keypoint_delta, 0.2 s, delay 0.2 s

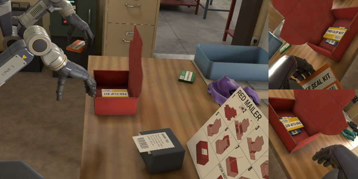R -153 523 878, 0 100 0, 84 0 54, 88, tips 15 -5 124, 21 98 126, 4 99 125, -13 99 122, -28 99 105. L -209 523 1315, 0 100 0, -95 0 30, 65, tips 15 -6 124, 21 -86 125, 4 -86 125, -13 -87 121, -27 -83 109. Base. Camera 675, 4 49 87, 100 -9 0

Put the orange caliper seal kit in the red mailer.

R500500501t500500500m500500500r500500500l500500500 L539510449511500487487500511t501477498i500513499m500507499r501504500l500500500 B500500500
